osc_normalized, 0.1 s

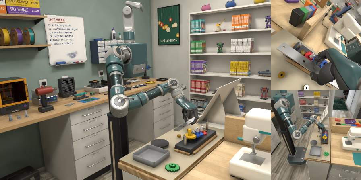R 495 -66 112, -1 0 -100, 100 -9 -1, 23, tips 15 29 124, 24 67 125, 6 67 125, -10 43 56, -22 41 51. Base. Camera 990 -1192 550, -59 78 -20, 80 60 -5

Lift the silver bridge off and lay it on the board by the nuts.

[-0.068, 0.042, -0.087, 0.000, 0.000, 0.000, 0.82, 0.000, 0.000, 0.000, 0.000, 0.000, 0.000, 0.000, 0.000, 0.000, 0.000, 0.000, 0.000, 0.000, 0.000, 0.000, 0.000, 0.000, 0.000]
